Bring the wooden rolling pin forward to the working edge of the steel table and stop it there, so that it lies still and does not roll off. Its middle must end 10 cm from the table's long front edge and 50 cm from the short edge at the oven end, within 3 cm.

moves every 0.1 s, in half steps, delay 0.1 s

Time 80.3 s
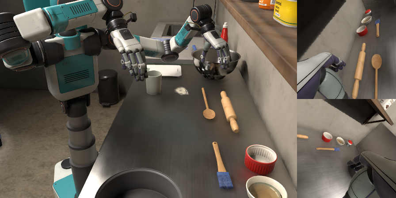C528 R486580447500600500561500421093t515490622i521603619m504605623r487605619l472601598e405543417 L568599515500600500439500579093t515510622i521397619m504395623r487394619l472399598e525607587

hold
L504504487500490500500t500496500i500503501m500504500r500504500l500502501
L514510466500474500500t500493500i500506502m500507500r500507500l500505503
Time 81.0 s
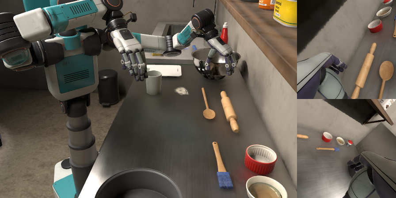C528 R486580447500600500561500421093t515490622i521603619m504605623r487605619l472601598e405543417 L573603503500600501420499560076t515498622i521407622m504407623r488407620l472406602e528599584

L526530436500462500500t501478499i499511502m500505500r500504500l500505502
L523528443500462498500t500501500i500503500m500502500r500501500l500501500
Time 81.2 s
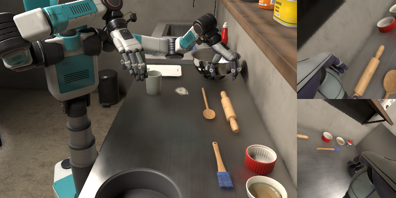C528 R486580447500600500561500421093t515490622i521603619m504605623r487605619l472601598e405543417 L576606496499600500412499547068t515494622i521411622m504409623r488411620l472409604e531601576

L515520460500472498500t500501500m500504500r500503500l500502501
L504508483500488498500t500498500i500506500m500503500l500502501
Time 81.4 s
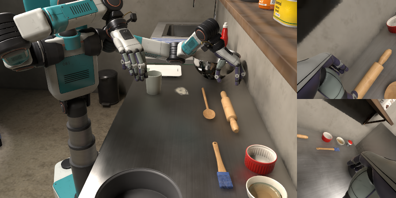C528 R486580447500600500561500421093t515490622i521603619m504605623r487605619l472601598e405543417 L579609490500600500406499535058t515487622i521415623m504412623r488411620l472410604e533604567

L500500498t502474495i500516499m500508499
Lt500501500i500498500m500501500
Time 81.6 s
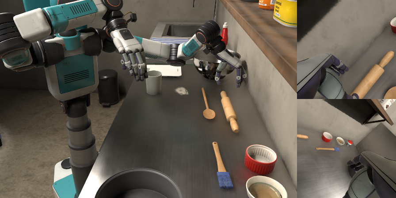C528 R486580447500600500561500421093t515490622i521603619m504605623r487605619l472601598e405543417 L579610489500600500405500532056t515487622i521418623m504414623r488413620l472412605e533605564

hold
hold
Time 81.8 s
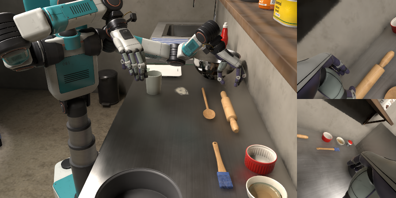C528 R486580448500600500561500421093t515490622i521603619m504605623r487605619l472601598e405543417 L579610489500600500405500532045t516479621i521421624m504417623r488413620l472413605e533605564

hold
L498498500e504476516
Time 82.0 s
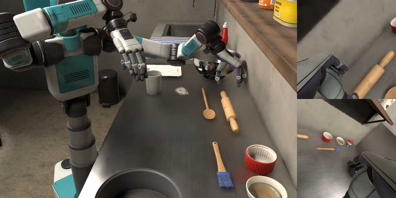C528 R486580447500600500561500421093t515490622i521603619m504605623r487605619l472601598e405543417 L579610489500600500405500532060t515489622i521414623m504414623r488413620l472413605e533605564

Le506456530
Le505452528
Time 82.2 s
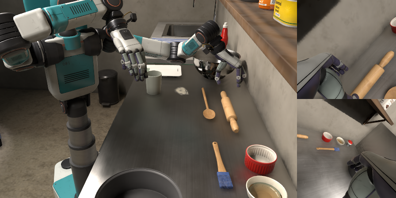C528 R486580447500600500561500421093t515490622i521603619m504605623r487605619l472601598e405543417 L579610489500600501405500532061t515490622i521414623m504414623r488413620l472413605e533603565

Le503456526
Le503460522
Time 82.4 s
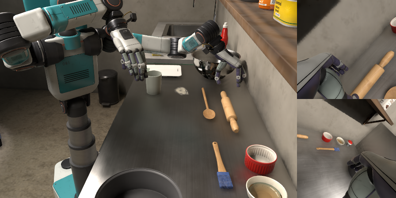C528 R486580447500600500561500421093t515490622i521603619m504605623r487605619l472601598e405543417 L579610489500600501405500532061t515490622i521414623m504414623r488413620l472413605e534598568

Le501462522
Le500464518
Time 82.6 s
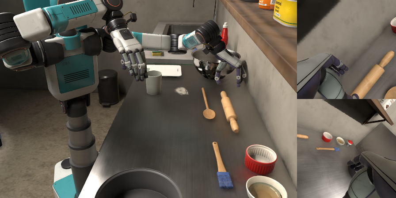C528 R486580447500600500561500421093t515490622i521603619m504605623r487605619l472601598e405543417 L579610489500600501405500532061t515490622i521414623m504414623r488413620l472413605e534593571

Le500468514
Le499474510
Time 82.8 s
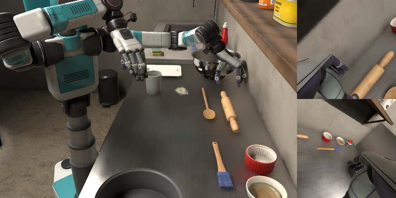C528 R486580447500600500561500421093t515490622i521603619m504605623r487605619l472601598e405543417 L579610489500600501405500532061t515490622i521414623m504414623r488413620l472413605e535589573

Le499472510
hold
